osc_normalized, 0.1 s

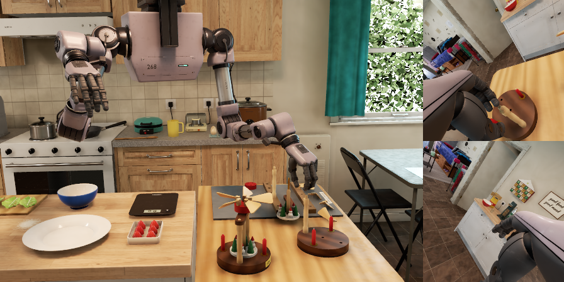R 549 -320 1351, 25 4 -97, 95 17 26, 96, tips 15 -12 123, 26 105 124, 5 106 125, -16 106 122, -40 102 103. L 500 328 1048, 4 3 -100, -97 -24 -5, 28, tips 15 -26 124, 22 -69 125, 5 -68 125, -11 -40 66, -27 -37 59. Base. Camera 1594 -406 1485, -91 35 -21, 36 93 -2

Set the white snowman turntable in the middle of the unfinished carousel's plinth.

[0.000, 0.000, 0.000, 0.000, 0.000, 0.000, -1.00, 0.000, 0.000, 0.000, 0.000, 0.000, 0.000, 0.000, 0.000, 0.000, 0.000, 0.000, 0.000, 0.000, 0.000, 0.000, -0.114, 0.025, 0.003, -0.007, 0.015, 0.007, 0.50, 0.006, -0.024, -0.003, -0.001, 0.006, 0.000, 0.000, 0.007, -0.003, 0.000, 0.000, 0.000, 0.000, 0.000, 0.000, 0.000, 0.000, 0.000]
